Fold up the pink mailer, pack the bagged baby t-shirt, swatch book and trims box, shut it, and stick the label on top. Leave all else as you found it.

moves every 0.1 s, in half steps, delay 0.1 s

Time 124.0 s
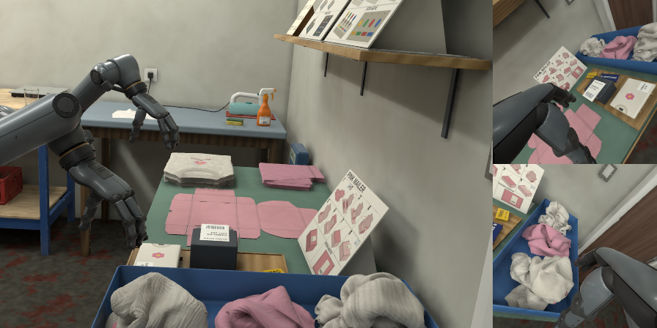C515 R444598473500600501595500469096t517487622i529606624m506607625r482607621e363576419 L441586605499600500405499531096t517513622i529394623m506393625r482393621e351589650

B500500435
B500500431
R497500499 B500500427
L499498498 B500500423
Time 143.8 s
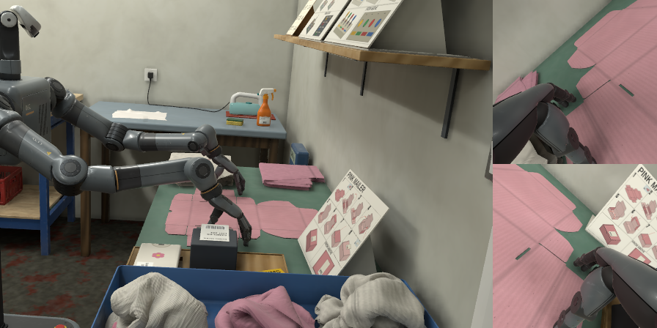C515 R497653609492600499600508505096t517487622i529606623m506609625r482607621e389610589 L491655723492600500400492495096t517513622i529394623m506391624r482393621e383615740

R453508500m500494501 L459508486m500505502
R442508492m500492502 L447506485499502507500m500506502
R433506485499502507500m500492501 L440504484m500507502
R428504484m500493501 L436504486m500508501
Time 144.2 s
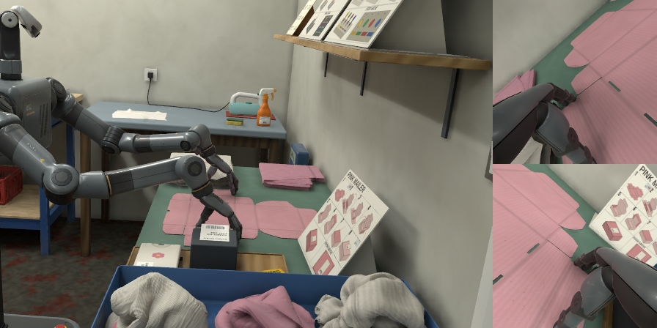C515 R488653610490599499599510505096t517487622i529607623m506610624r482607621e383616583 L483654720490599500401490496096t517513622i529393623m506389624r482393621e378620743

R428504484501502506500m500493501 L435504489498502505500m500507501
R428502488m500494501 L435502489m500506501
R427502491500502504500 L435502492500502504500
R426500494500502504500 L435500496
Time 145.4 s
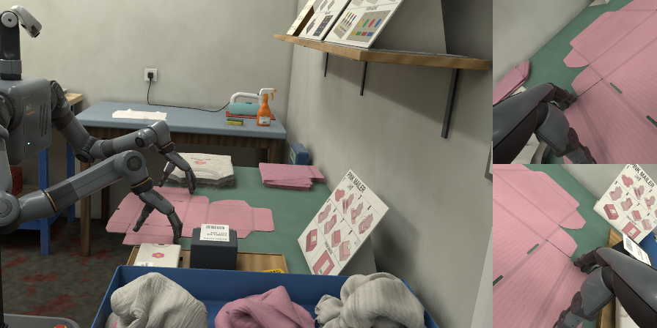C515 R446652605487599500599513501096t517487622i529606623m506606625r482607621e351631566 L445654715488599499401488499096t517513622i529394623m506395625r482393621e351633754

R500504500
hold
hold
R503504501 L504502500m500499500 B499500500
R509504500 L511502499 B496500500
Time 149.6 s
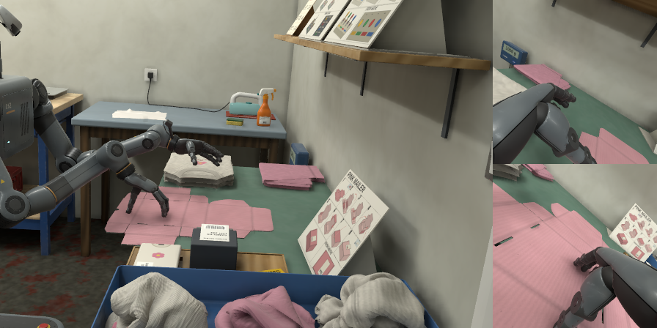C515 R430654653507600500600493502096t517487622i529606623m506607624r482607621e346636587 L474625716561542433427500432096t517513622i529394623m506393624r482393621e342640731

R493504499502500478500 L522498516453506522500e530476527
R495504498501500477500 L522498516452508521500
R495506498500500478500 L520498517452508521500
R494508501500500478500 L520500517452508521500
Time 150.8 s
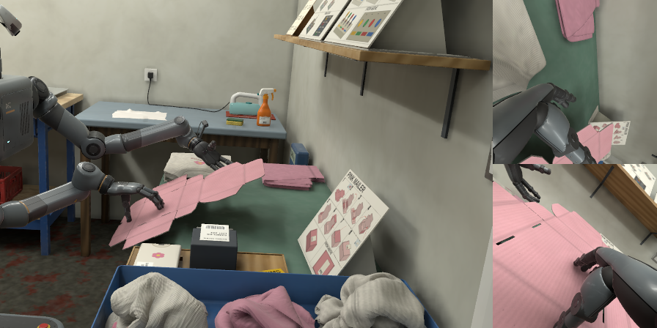C515 R428655653552585501585448501096t517487622i529606623m506608625r482607621e331640579 L487622722544477413440420491096t517513622i529394623m506393624r482393621e363623735

R502506499 L503500419496500502500
L502500418
Rm500498500 L502500418e492514480
Rt502500500 L503500424e493510490
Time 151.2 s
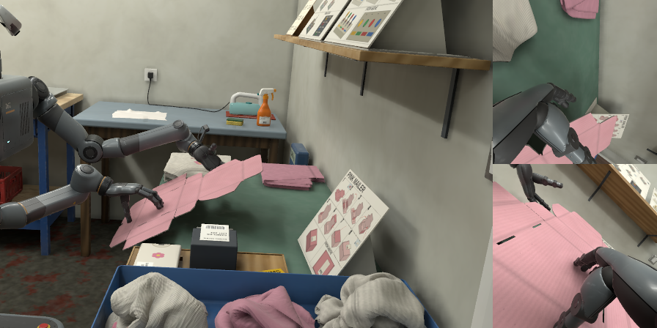C515 R428655653554584501584446501096t517487622i529606623m506608625r482607621e330640579 L487622706543474414442419495096t517513622i529394623m506393624r482393621e363626728

L502502444e496506493
L502502465e498502496
L501502484
Rm500498501
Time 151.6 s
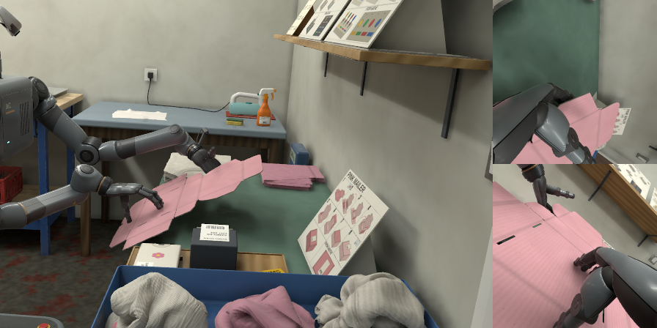C515 R428655653554584501584446502096t517487622i529606623m506608624r482607621e330641579 L488622693544474414442419495096t517513622i529394623m506393624r482393621e362627726

Rt501501500
Rt501502500m500497501
hold
Rt502503501m500497500
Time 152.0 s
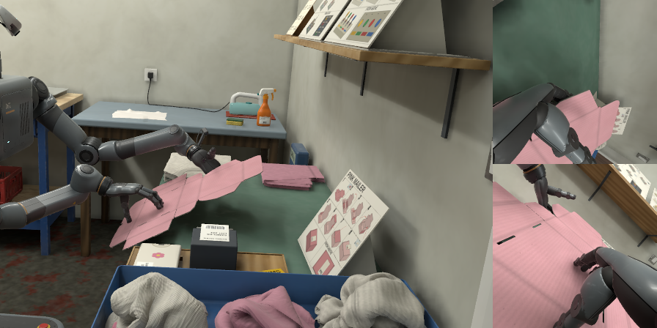C515 R428655653554584501584446502096t517487621i529606623m506608625r482607621e330640579 L488622692544474414442419495096t517513622i529394623m506393624r482393621e362627726

Rt502503501 L503502501
Rt502504501 L503504501
Rt502505501
hold
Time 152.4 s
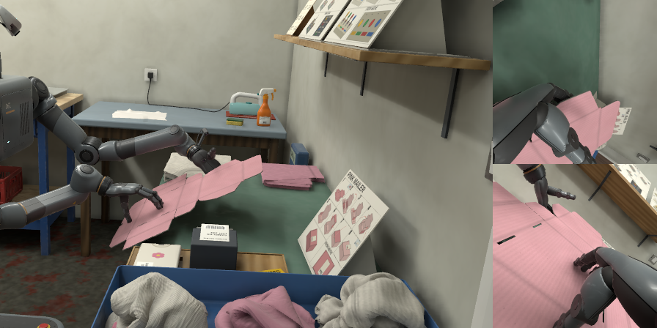C515 R428655653554584501584446502096t517489622i529606623m506607624r482607621e330641579 L488622693544474414441419495096t517513622i529394623m506393624r482393621e362627726

hold
Rt501502500
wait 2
Rm500498501
Rt500502501
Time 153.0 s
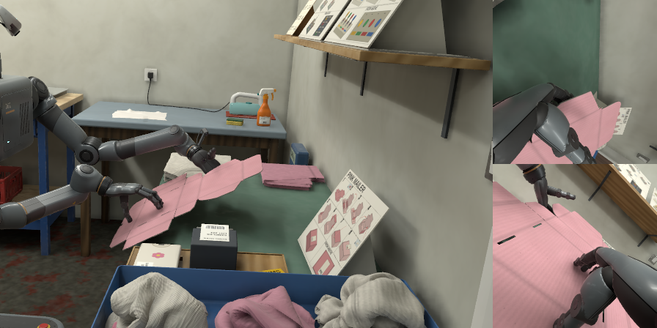C515 R428655653554584501584446502096t518490622i529606623m506607624r482607621e330641579 L488622693544474414442419495096t517513622i529394623m506393624r482393621e362627726

hold
hold
hold
Rt500502500
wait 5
R506504499500500504500m500499500 L500500500502502499500
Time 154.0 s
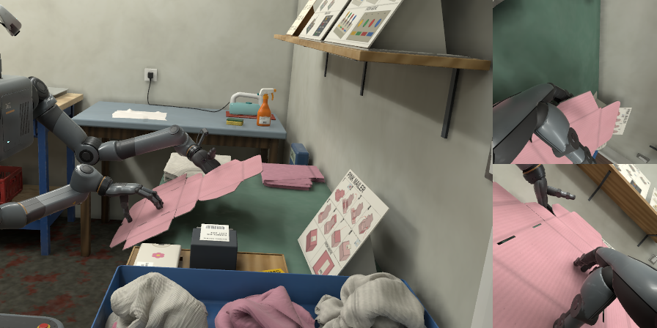C515 R428655653554584501584446501096t518490622i529606623m506607625r482607621e330641579 L488622693544474414442419495096t517513622i529394623m506393624r482393621e362627726

R506504499501500511500 L497500499503504496500
R509504500499500519500 L494500501504506491500
R511502499498500526500e528494510 L490500503504508486500
R512502498500500530500e533492512 L489498501506510486500
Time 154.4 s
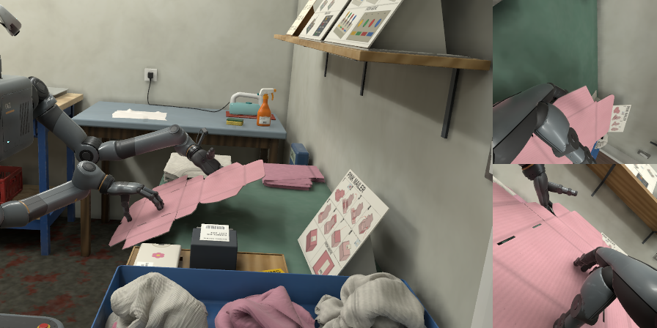C515 R428655653547588501588453502096t517490622i529606623m506607624r482607621e332640580 L487622692540474412439421495096t517513622i529394623m506393624r482393621e361627727

R512504498499502532500e533492516 L489496501508510485500
R512506498498502535500 L489496501508510485500
R512508496498500535500 L489496501508512485500
R510512497500500534500t499498501m500501501 L488496502508512485500
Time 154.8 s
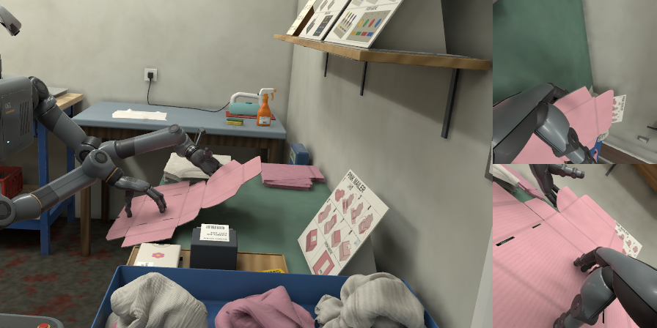C515 R429654653527596500596473501096t518491622i529606623m506606624r482607621e339639583 L483621693530475408429429496096t517513622i529393623m506393624r482393621e361627728

R510512497500500534500t499496500 L482496500511512483500
R506512499499500528500 L468494499516516478500i500502501
R504514498499500519500m500501501 L452494498521520471500
R502514499499500512500t500499500m500501501 L440490498524520465500
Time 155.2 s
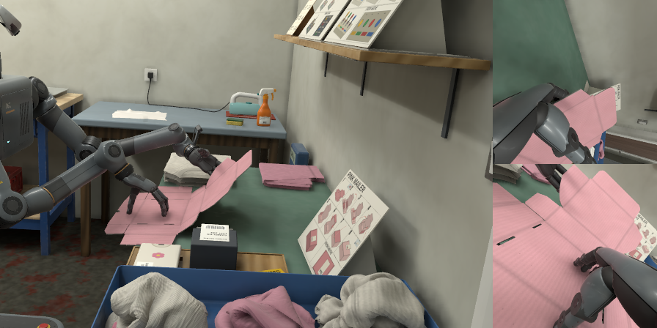C515 R430654653508600500600492501096t517488622i529606623m506606624r482607621e345637588 L478621693517479404420440499096t517513622i529393623m506393624r482393621e359628731

Rt500499500 L430490496526520459500
Rm500502500 L426492496524518456500
Rm500502500 L424494497520514453500m500500501
Rt500498499 L423500500514510454500i500502501
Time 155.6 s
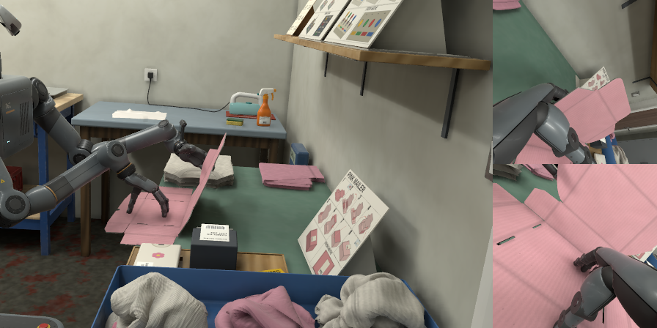C515 R430654653505600500600495501096t517488622i529606623m506606625r482607621e346637589 L462619693500495400406467502096t517513622i529393623m506393624r482393621e351634735

R499512498m500503500 L420506499507508458500
L420512499504506464500
L422516498505506470500
L431518498504504478500
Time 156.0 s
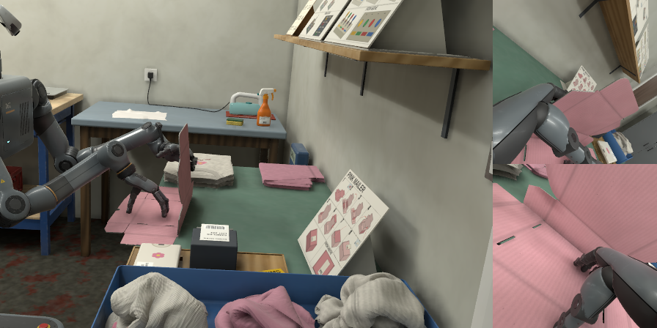C515 R430654653504600500600496501096t517487622i529606623m506606625r482607621e346637589 L445620692494504400400498506096t517513622i529395624m506393625r482392621e336641735

Rt501499499m500503500 L444520498503502485500i500499500
L473512501i500498499r500503501
L504502500501502502500
Rm500503500 L539492502507498512500r500504501
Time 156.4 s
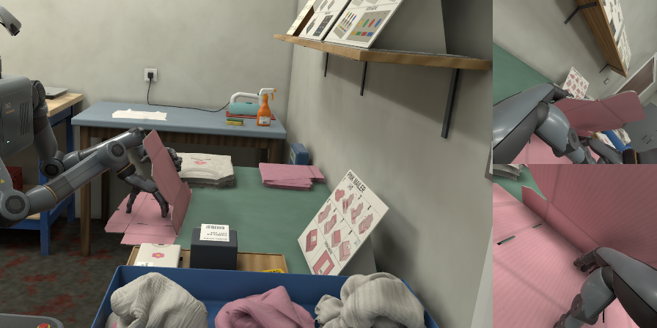C515 R430654653504600500600496502096t517487621i529606623m506607624r482607621e346637589 L433623692494508400401510507096t517513622i529395624m506393625r482391620e325645734

Rt501501501 L564490502516494521500
Rt501503501 L573496505528492524500r500503501
Rt501504501 L571504506540492524500
Rt501505501 L563512508545494526500r500500501
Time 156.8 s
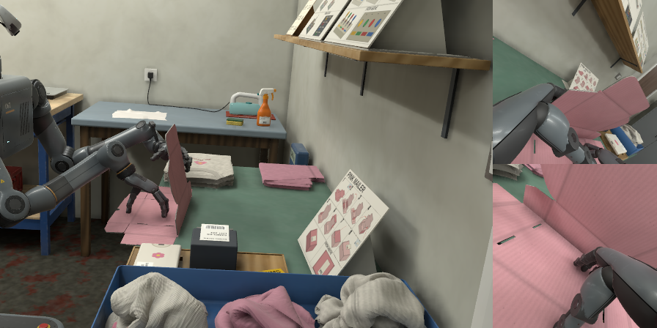C515 R430654653504600500600496502096t517487621i529606623m506607624r482607621e346637589 L444622693495519402400497504096t517513622i529394623m506393625r482394621e336640739

Rt502506502 L552520509544498529500r500498500
Rt502506502 L544526511544504531500
L538530512543510534500r500499499
Rt501505501m500501501 L530538514541512535500
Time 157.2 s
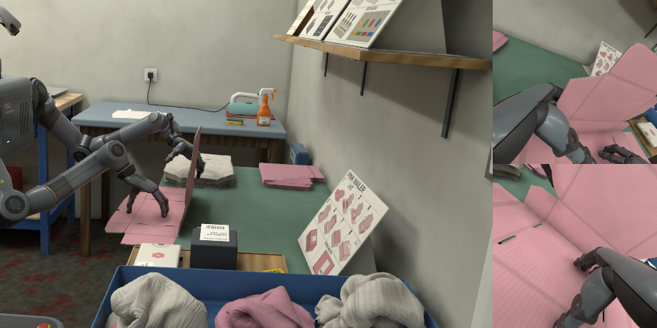C515 R430654653504600500600496502096t517489622i529606623m506608624r482607621e346637589 L455627695488548413403475500096t517513622i529394623m506393625r482393622e352629745

Rt501504501 L521544518540512533500
Rt501502500m500500501 L512548527535514531500
L504546534527514529500
L501536531518510522500
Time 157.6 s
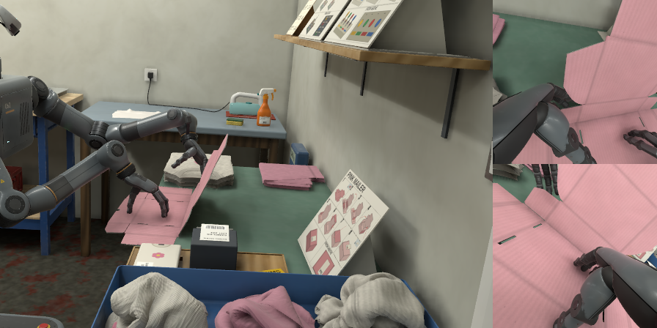C515 R430654653504600500600496502096t518490622i529606623m506608625r482607621e346637589 L458636701464565432413451499096t517513622i529394623m506393625r482393621e366614744

Rm500499500 L498524526512506514500
L499512514
Rt500502500 L502504504501500502500
Rm500499500
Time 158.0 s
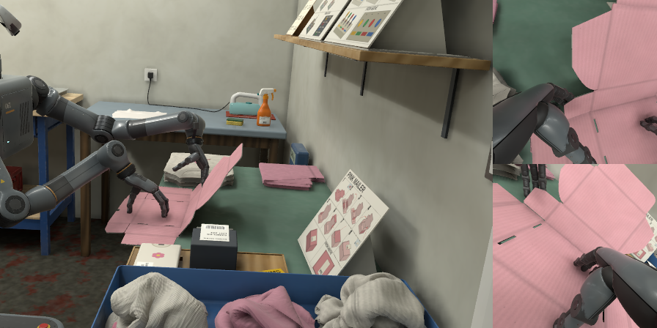C515 R430654653504600500600496502096t518490622i529606623m506608625r482607621e346637589 L457642706454566441419441499096t517513622i529393623m506393625r482393621e370609743

Li500502500
Rm500498500
hold
Rm500498501 Li500502501
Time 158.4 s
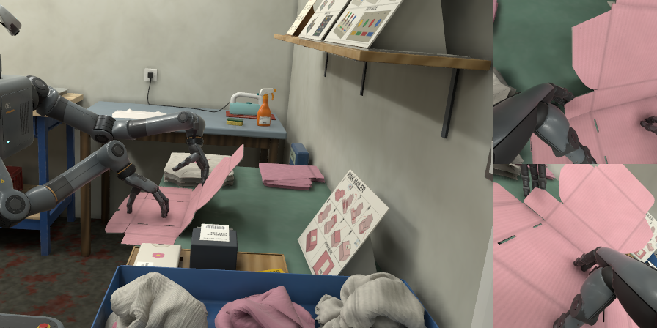C515 R430654653504600500600496502096t518490621i529606623m506608624r482607621e346637589 L457642706453565440419441499096t517513622i529395623m506393625r482393621e371609743

Rm500497501 L501502497i500504501
Li499505502
Rm500497501 L502502499i499506502
Li499506502
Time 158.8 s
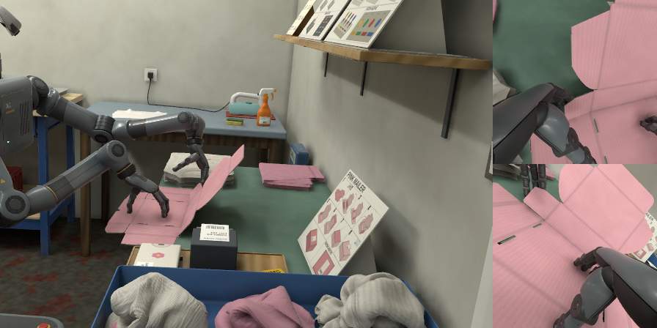C515 R430654653504600500600496502096t518490621i529606623m506608624r482607621e346637589 L457642706454566440419441499096t517513622i529398624m506393625r482393621e370609743

Rm500497502 Li499506501
hold
Rm500496502
Rt499501501 Li500502501
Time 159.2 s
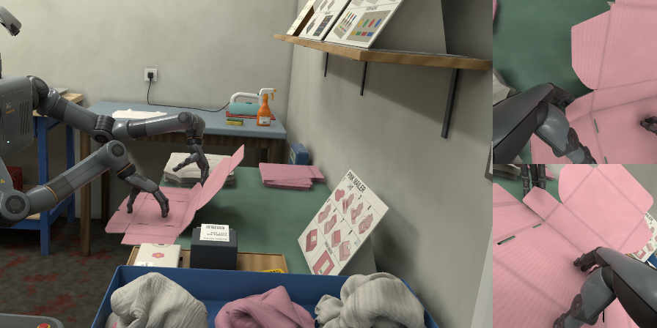C515 R430654653504600500600496502096t518491622i529606623m506608625r482607621e346637589 L458642706454565440419441499096t517513622i528403625m506393625r482393621e371609743

hold
Li500503501
Rm500497500
Li500502500
Li500501500
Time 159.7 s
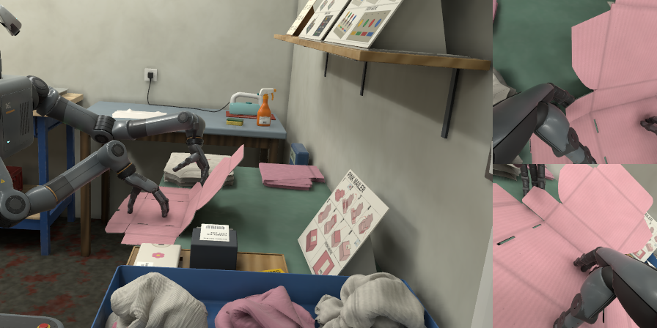C515 R430654653504600500600496501096t517491622i529606623m506607625r482607621e346637589 L458642706454565440419441499096t517513622i528404626m506393625r482393621e371609743

hold
Rt500502500 Li500499500
hold
hold
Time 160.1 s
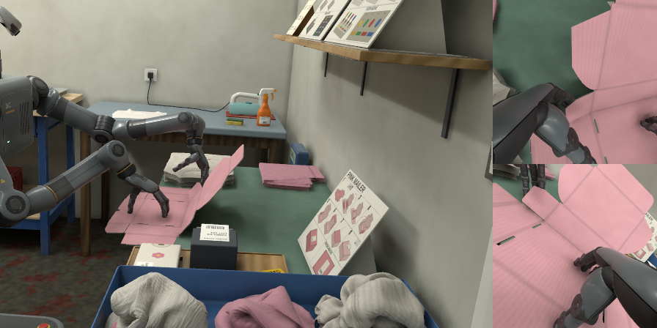C515 R430654653504600500600496502096t517491622i529606623m506607624r482607621e347636589 L458642706453565440419441499096t517513622i528404626m506393625r482393621e371609743

Rt500501500
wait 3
Li500500499
hold
hold
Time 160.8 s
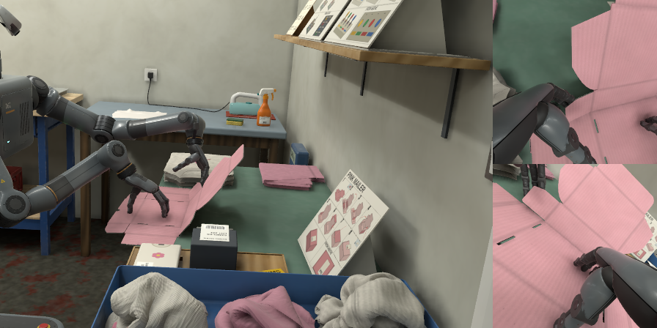C515 R430654653504600500600496502096t517490622i529606623m506607624r482607621e346636589 L458642706454565440419441499096t517513622i528403626m506393625r482393621e371609743

Rm500496502 Li500501501
Li500502501
Li500503501
Li500503501
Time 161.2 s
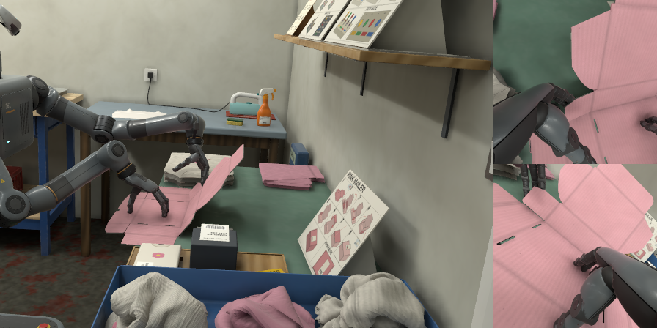C515 R430654653504600500600496502096t517491622i529606623m506607625r482607621e346636589 L458642706454565440419441499096t517513622i528402625m506393625r482393621e371609743

Li500503501
hold
Rm500496501
Li500501500
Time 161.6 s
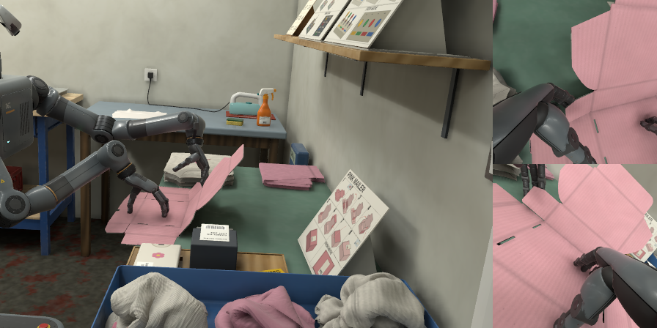C515 R430654653504600500600496502096t517490622i529606623m506607625r482607621e346637589 L458642706454565440419441499096t517513622i528404626m506393625r482393621e371609743

Rm500496500
hold
Li500500499
Li500499500
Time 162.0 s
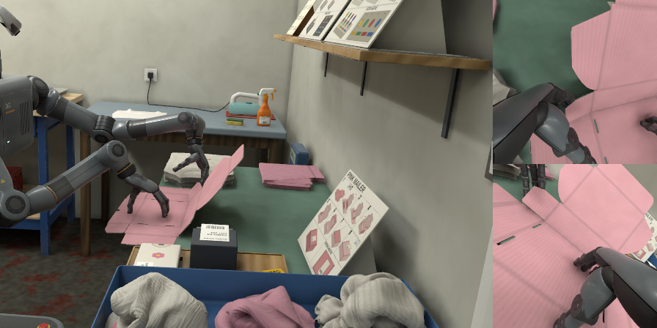C515 R430654653504600500600496502096t517490622i529606623m506607624r482607621e346636589 L458642706454565440419441499096t517513622i528404626m506393625r482393621e371609743

L498500501501500497500i500500501
L490498503501502493500i500501501
L477496503499502485500i500503500
L462494502499502476500i500502500
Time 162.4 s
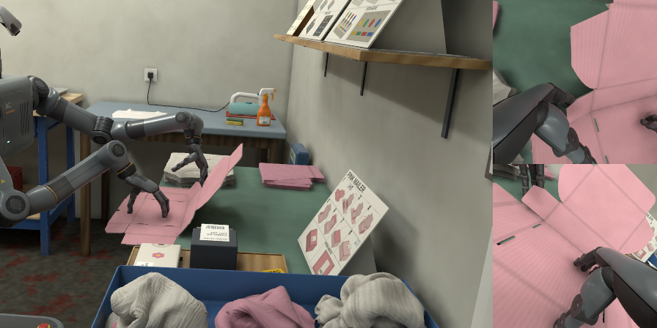C515 R430654653504600500600496502096t517490622i529606623m506607624r482607621e346636589 L456642706456568441417445499096t517513622i528403626m506393625r482393621e369611744

L452496496498504470500i500497498
Rt501502500m500496502 L449498489495506464500i501493498
L452502478492510463500i501490497
L462504466490512464500i501490496
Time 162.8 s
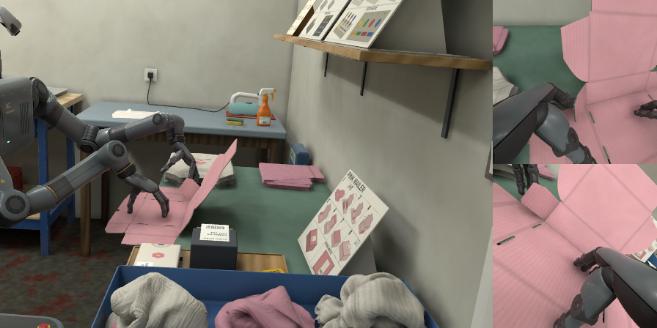C515 R430654653504600500600496502096t517491622i529606623m506607624r482607621e346636589 L446641705472575440406467503096t517513622i528403626m506393625r482393621e354622752

L478508458489514467500i501491496
Rm500496501 L496514454490516469500i501492497
L509516457490516473500i501492497
L514516466493514479500
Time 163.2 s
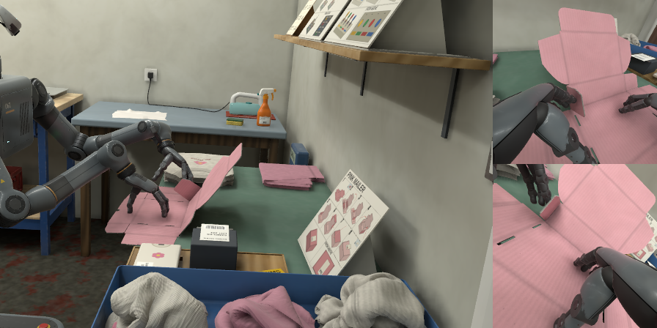C515 R430654653504600500600496502096t518491621i529606623m506607625r482607621e346637589 L443643696485576437401493515096t517513622i529396624m506393625r482393621e343631752

L509510479495512482500
L496502488500514482500i500496498
R499512498500500504500 L478494493507518478500
L462492493512524471500i500498499
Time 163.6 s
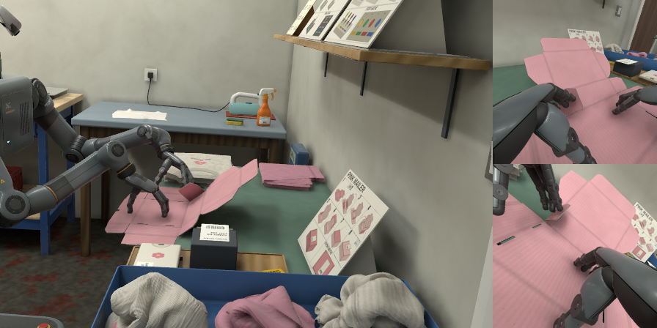C515 R430654653504600500600496502096t518491621i529606623m506607625r482607621e346636589 L443644692489577438404508526096t517513622i529393623m506393625r482393621e341633750

L454494486515528467500
L453502480518530466500i500498499
Rt500501501 L460506476518526470500i500499500m500500499
L472506481512518480500i500499500
